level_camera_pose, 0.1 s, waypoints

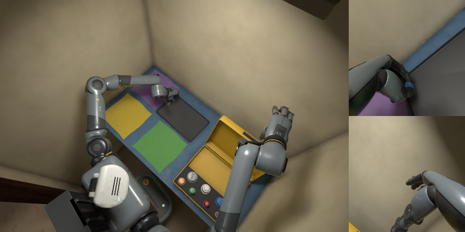R 352 696 294, 24 88 41, 46 -47 75, 96, tips 17 -13 122, 29 106 123, 6 107 125, -18 107 121. L -10 1205 687, -1 100 0, -73 0 -68, 11, tips 17 -33 123, 25 -61 124, 6 -60 125, -13 -40 59. Camera 1261, 0 91 42, 100 0 0
R588674324524588541546453575096t500500500i500500500m500500500r500500500 L498801422499600500427500432011t500500500i500500500m500500500r500500500

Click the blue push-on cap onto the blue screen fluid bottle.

L500794417499600500426500432000t503478491i499511496m500512494r500500499
